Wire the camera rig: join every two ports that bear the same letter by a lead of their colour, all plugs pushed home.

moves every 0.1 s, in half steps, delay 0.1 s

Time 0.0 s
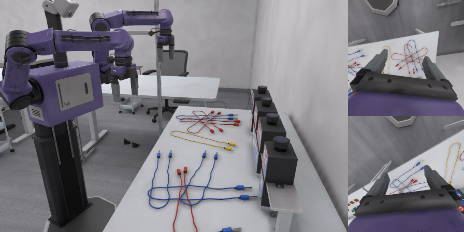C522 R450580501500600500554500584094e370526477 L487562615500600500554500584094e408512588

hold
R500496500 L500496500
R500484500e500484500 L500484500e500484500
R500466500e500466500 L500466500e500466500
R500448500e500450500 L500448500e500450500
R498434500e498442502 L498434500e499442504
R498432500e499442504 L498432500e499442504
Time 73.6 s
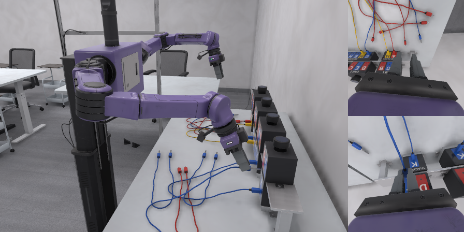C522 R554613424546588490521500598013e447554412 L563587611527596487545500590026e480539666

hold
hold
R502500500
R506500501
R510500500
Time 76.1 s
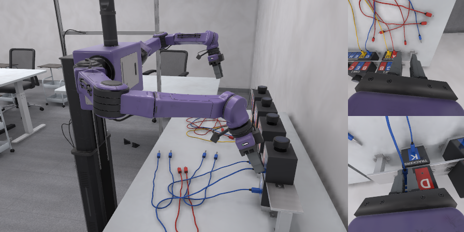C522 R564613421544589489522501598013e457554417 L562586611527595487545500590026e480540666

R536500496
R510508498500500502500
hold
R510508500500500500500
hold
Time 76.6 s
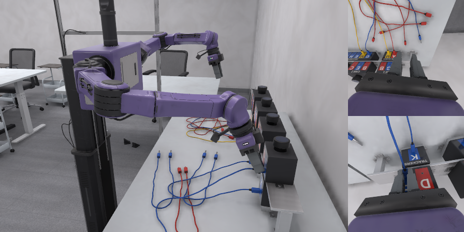C522 R564613421543589490521501598013e458554417 L562586611527595487545500590026e480540666

hold
R512508499 L507502496
hold
R508508500
R500508500
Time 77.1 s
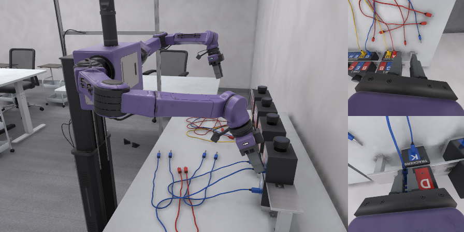C522 R564613421544589489521501598013e458554417 L562586611527595487544500590026e480539666

R498508502
hold
R497506503
hold
hold
hold
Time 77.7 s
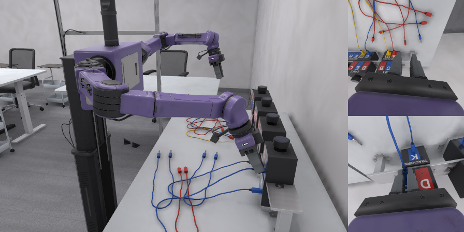C522 R564613421545589489522501598013e457554417 L563587611527596487544500590026e480539666

R500500500500500500500
hold
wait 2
R500500500500500500513
hold
R496498501
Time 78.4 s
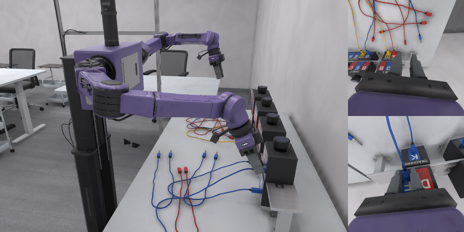C522 R564613421545589489522501598026e456554417 L563587611527596487545500590026e480539666

R482482504500500502500
R464466504501498504500
R444472479500490502500
R431496447500480502500
R430530413502472500500
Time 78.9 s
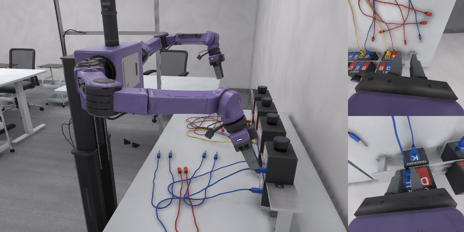C522 R559610421544589490520501598026e452552415 L563587611526596487545500590026e480539666

R434556391502466500500
R440572380502462500500
R443578377502460500500e464530493
R443578379502460498500
R444578383502464498500
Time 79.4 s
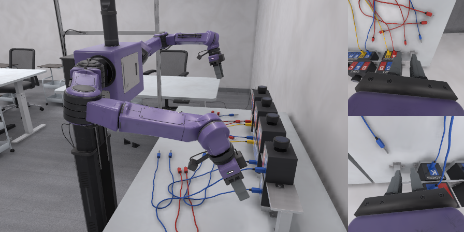C522 R545621398545589503494499600026e439555410 L563587611527596487545500590026e480539666

R453578406500472498500
R467574433500480498500
R482556465
hold
R497510495498498500500
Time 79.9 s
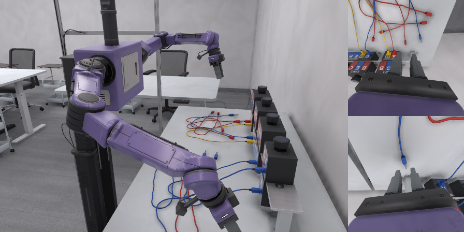C522 R537636383545589511478499598026e440561411 L563587611527596487545500590026e480539666

hold
hold
hold
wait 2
R502500502
hold
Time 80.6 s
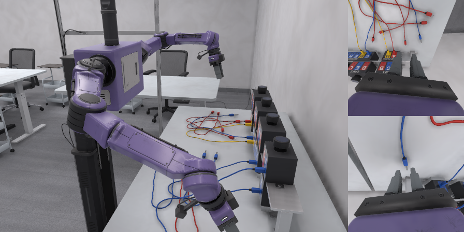C522 R537636382545589511477499597026e441562411 L563587611527596487545500590026e480539666

R502500502
hold
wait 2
R500524502
R500550502500502498500
R500566502
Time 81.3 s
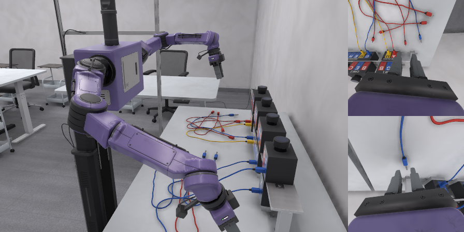C522 R538637383545589511477499597026e441562412 L563587611527596487545500590026e480539666

R500564500
R500542500
R498522498500500500474
hold
hold
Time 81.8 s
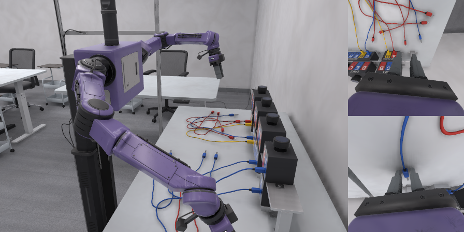C522 R538648383545589511478500598013e444566413 L563587611527596487545500590026e480539666

hold
R500496500
R500472502
R504440507500502500500e473478489
R509404531500506500500
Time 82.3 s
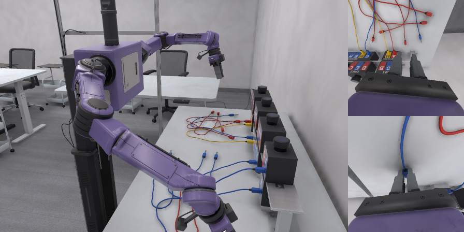C522 R538646383545589511478500598013e444566413 L563587611527596487545500590026e480539666

R512380557500508500500
R517368580500510500500
R518368594500512500500
R521376608500514500500
R523388618500516500500
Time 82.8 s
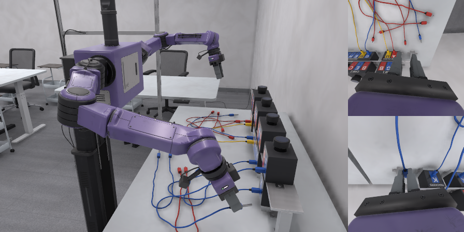C522 R541622396546589507485500599013e436557410 L563587611527596487545500590026e480539666

R526408631500516500500e507480503
R529426643500516500500e523486501
R533448653502516500500e541492508
R532466657502518500500e558492512
R532486661502518500500e569492518
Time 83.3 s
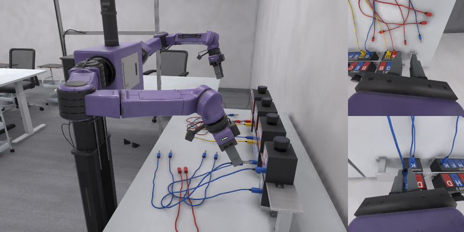C522 R546605424546589502496500600013e437552410 L563587611527596487545500590026e480539666

R530500661500518500500e583492525
R530516661500516500500e591498532
R530530657500516500500
R528552651502516500500
R527570646502516500500
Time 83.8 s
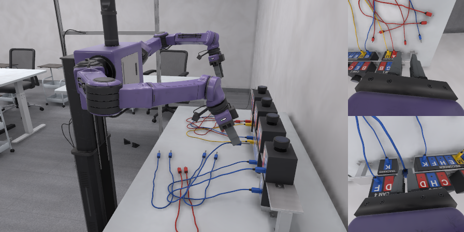C522 R553607456546589496508500600013e453551415 L563587611527596487545500590026e480539666

R525590634502516500500e598528567
R524604622500514498500e591540571
R532614604500512498500e587552580
R543614585500512498500e574556580
R552596552
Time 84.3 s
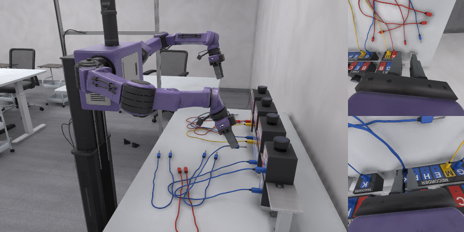C522 R559626481546589491518501598013e473557428 L563587611527596487545500590026e480539666

R554572523
R541542501
hold
hold
R502500498
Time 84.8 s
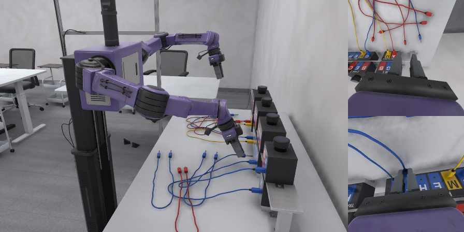C522 R567638486546588490521500598013e481564439 L563587611527596487545500590026e480539666

hold
hold
R502500500
R504500499
R508500498
R510500498
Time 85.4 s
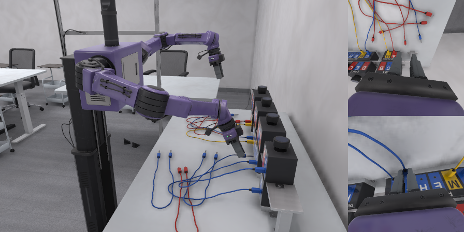C522 R568638486546588490521500598013e482564439 L563587611527596487545500590026e480539666

R514500497
R514500497
R516498497
R514498497
R513498495
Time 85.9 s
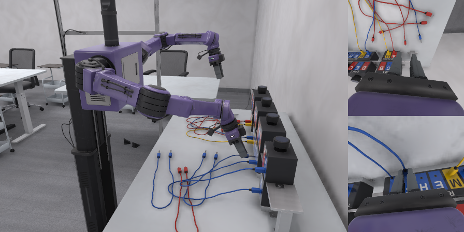C522 R570638485546588490521500598013e483564441 L563587611527596487545500590026e480539666

R514500497
R516500497
R516500497
R518500496
R520500496 L502502500
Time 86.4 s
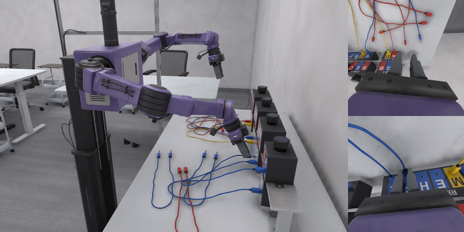C522 R573638485545589490521500598013e484564442 L563587611527595487545500590026e480539666

R520500496
R520500496e504508509
R523500495e504508509
R525500495e504508509
R529500494
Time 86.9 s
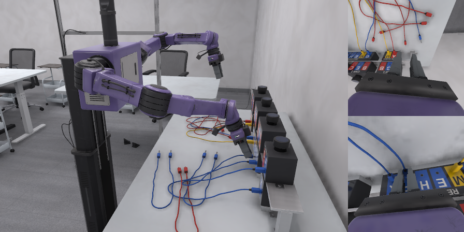C522 R574638485544589490521500598013e485565444 L562586611527595487545500590026e480539666

R529500494 L506502501
R527500494
R525500495
R529500494
R535500492
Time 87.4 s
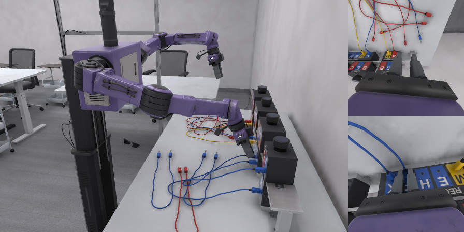C522 R577638484544589490521501598013e486565446 L562586611527595487545500590026e480540666

R539500492
R508504498500500498500
hold
hold
hold
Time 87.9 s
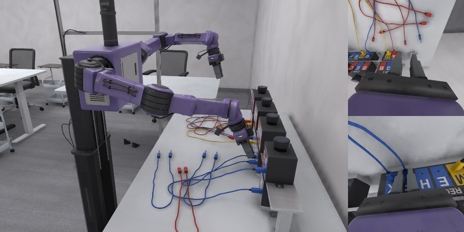C522 R577638484544589490521501598013e486565446 L563587611527595487545500590026e480540666

hold
hold
R504500501501500496500 L506502499
R498500500
R496500501
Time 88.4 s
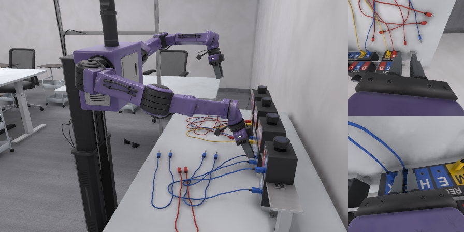C522 R577638484545589490521501598013e486564446 L563587611527595487545500590026e480540666

hold
hold
hold
R497498503500500500513
hold
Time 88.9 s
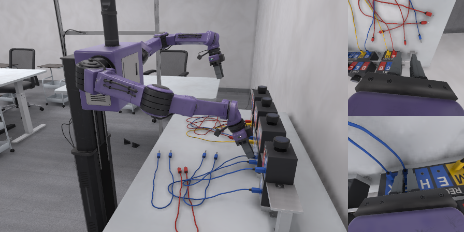C522 R577638484546588490521500598015e485564445 L563587611527596487544500590026e480539666

hold
hold
R498498500
R484480503
R469462507500494500500
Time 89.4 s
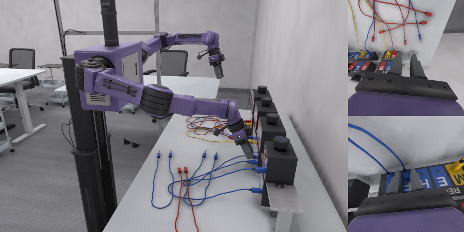C522 R576638484546589490521500598026e485564444 L563587611527596487545500590026e480539666

R454450514500474500500e469478449 L498500500
R447454520500448500500e458482439
R444466524500428500500e454494440
R444478526500418500500e453496445
R444490526500416500500e455504452
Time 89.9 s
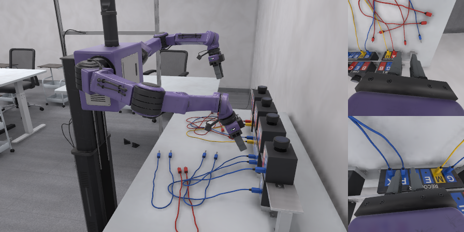C522 R567630488547588503493500600026e479560435 L563587611527596487545500590026e480540666

R445496528500414500500e461506461
R447496530502414500500e467512470
R445500530502414500500e473514477
R446502532502414500500e478512482
R444506533500414500500e486516491
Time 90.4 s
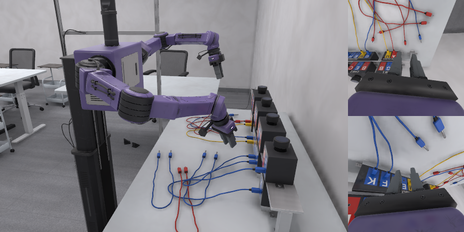C522 R555629494537588529438500578026e471562427 L563587611527596487545500590026e480539666

R445514530500416500500e491524498
R447524528500420500500
R456536522500432500500
R466542515502448500500
R479532509502468500500
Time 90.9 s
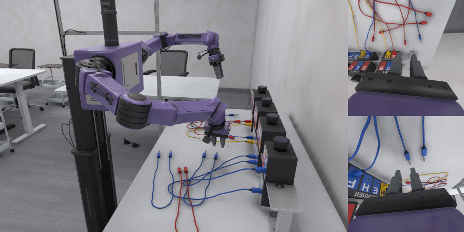C522 R545633499516588544406500535026e469566427 L563587611527596487545500590026e480539666

hold
hold
hold
R500500500
hold
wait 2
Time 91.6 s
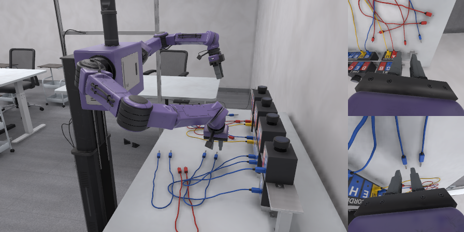C522 R543636500512588546403500525026e470568428 L563587611527596487545500590026e480539666

R498500498
hold
hold
R500500498
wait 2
R500524500498502500500
R500550500498506500500
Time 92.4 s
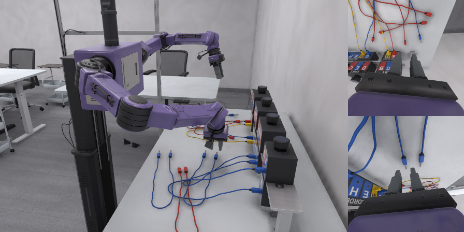C522 R543636500512588546403500525026e470568428 L563587611527596487545500590026e480539666

R500566500e503532512
R500564498
R500542498
R500522498500500500474
hold
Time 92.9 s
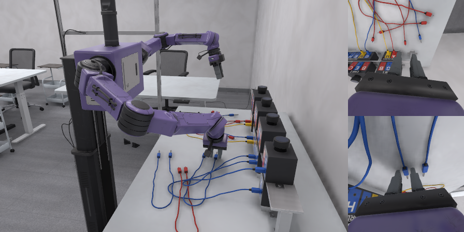C522 R543647500512588545404500527026e470573429 L563587611527596487545500590026e480540666

hold
hold
R500498500500502500500
R500478502500504500500
R502452502500512500500
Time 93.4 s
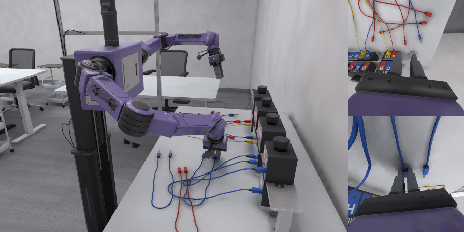C522 R543647499513588545404500528013e470573430 L563587611527596487545500590026e480540666

R511432504500534498500
R520426508500556500500e497458484
R530434514500574500500e505464495
R537444519502582500500
R543458521502586500500
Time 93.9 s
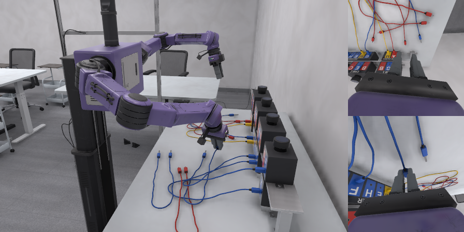C522 R546635501526589538417500556013e470567427 L563587611527596487545500590026e480540666

R548470524502588498500e540476532
R551484528500588500500e549486547
R553494528500590498500e556496562
R553504528500590498500
R553510528500588498500
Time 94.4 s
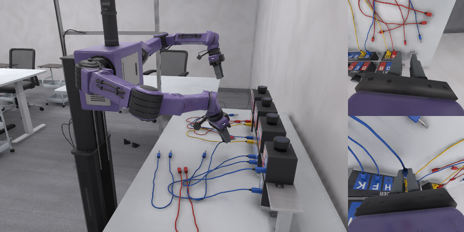C522 R556631506544589516465500594013e478562434 L563587611527596487545500590026e480540666

R557520518502586498500
R559528508502580498500e547516588
R558534496500558498500
R553534491500534500500
R537524490
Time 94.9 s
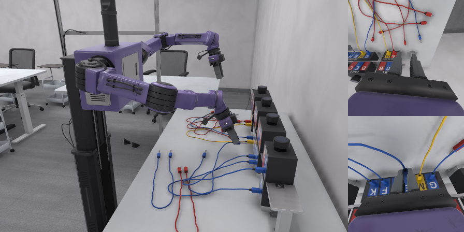C522 R567635509547588493515500599013e488564451 L563587611527596487545500590026e480540666

R519514494
hold
hold
hold
hold
R502500500
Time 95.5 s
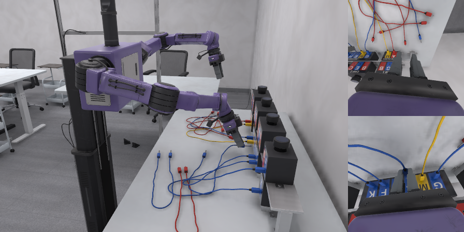C522 R572638507546588490521500598013e490565455 L563587611527596487545500590026e480540666

R506500501
R510500500
R512500499
R514500497
R514500497
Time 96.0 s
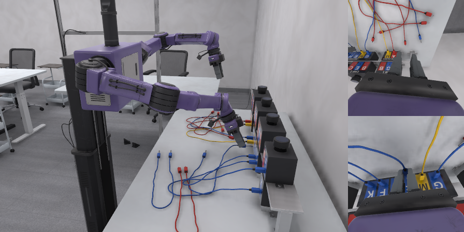C522 R573638507546588490521500598013e490566456 L563587611527596487545500590026e480540666

R514500497
R516500497
R516500497
R516500497
R514500497
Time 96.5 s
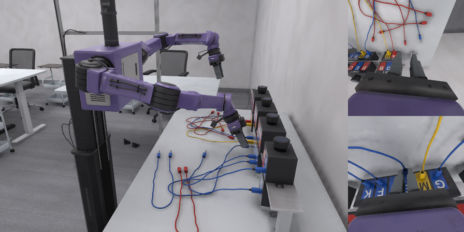C522 R576638507546588490521500598013e491566458 L563587611527596487545500590026e480540666

R516500497
R518500496
R522500495
R522500495e502508510
R520500496
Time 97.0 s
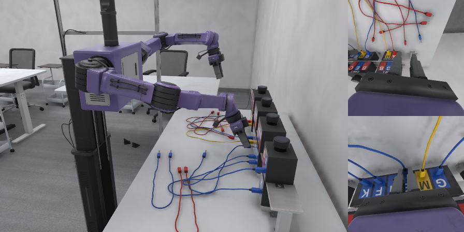C522 R579638506545589490521500598013e492566460 L563587611527595487545500590026e480540666

R522500495
R527500494
R529500494
R533500493
R533500493
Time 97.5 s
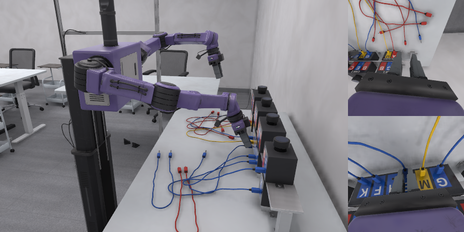C522 R580638506544589490521501598013e492567462 L562586611527595487545500590026e480540666

R533500493
R531500493
R533500493501500494500
R539500492
R508506500500500500500
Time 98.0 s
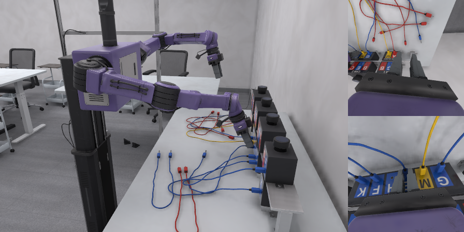C522 R581638506544589490521501598013e492567465 L562586611527595487545500590026e480540666

hold
hold
R508506500500500500500
hold
hold
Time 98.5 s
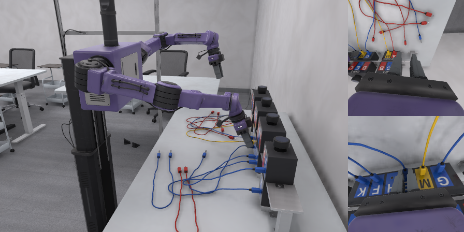C522 R581638506543589490521501598013e493567464 L563586611527595487545500590026e480540666

R502506502
R497506503
hold
R495506503
hold
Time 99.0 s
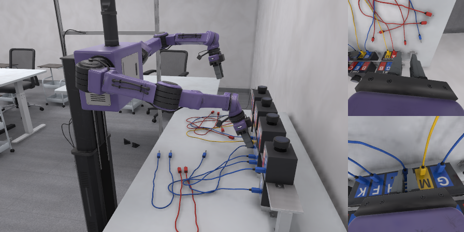C522 R581638506544589489522501598013e492566463 L563587611527596487545500590026e480540666

hold
hold
R500500500500500500500
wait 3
R500500500500500500513
hold
hold
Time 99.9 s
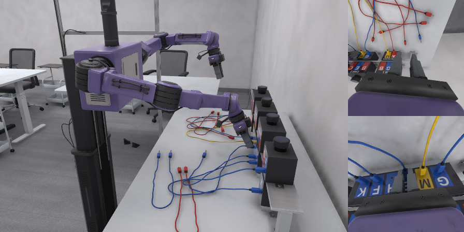C522 R581638506545589489521501598014e492566463 L563587611527596487545500590026e480540666

hold
R492492502500500502500
R475476505501498504500
R449458509500490502500
R414450510500468502500e473468412
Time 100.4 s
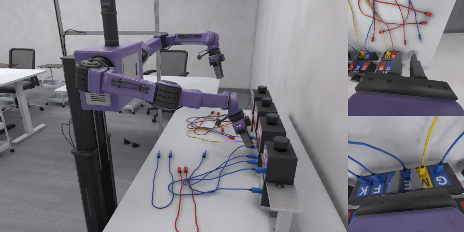C522 R580636506544589490521501598026e492565462 L563587611527596487545500590026e480540666

R387454506502448500500e452470381
R367468500502430500500e433484369
R360480497502420500500e422488374
R358492498502414502500e416496387
R363496499502412502500e413500400
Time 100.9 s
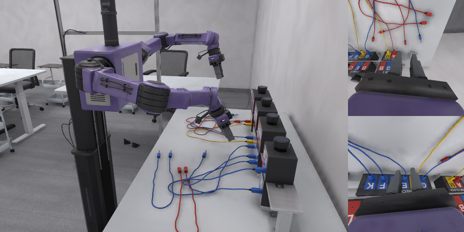C522 R559629507545589506487500599026e483560440 L563587611527596487545500590026e480540666

R365498498502412502500e414500414
R367498498502412500500e412502423
R366500496502410500500e417500436
R364502494502410500500e419502446
R359502493502410502500e418502450
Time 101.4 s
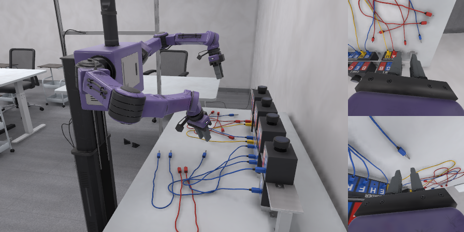C522 R529628506532589534427500569026e466560423 L563587611527596487545500590026e480540666

R356506494502412502500
R349512491502416502500
R357522492502424502500
R384536492502442502500
R421542494502460502500
